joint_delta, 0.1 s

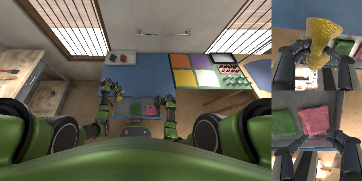R joints 13 -13 95 44 -93 76, 365 -194 787, 0 9 -100, -1 -100 -9, 46, tips 0 -32 146, 12 31 146, -12 31 146. L joints 3 3 90 39 -94 89, 483 176 844, 0 2 -100, -1 -100 -2, 21, tips 0 19 144, 12 -19 145, -12 -19 146. Torso joints 719. Base. Head 0 63. Camera 96 0 1705, 45 0 -89, 0 -100 0

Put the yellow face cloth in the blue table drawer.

R500500500500500500499t500500500i500500500m500500500 L481442551501515511485t500497499i500503499m500503499 B500500500 E501500
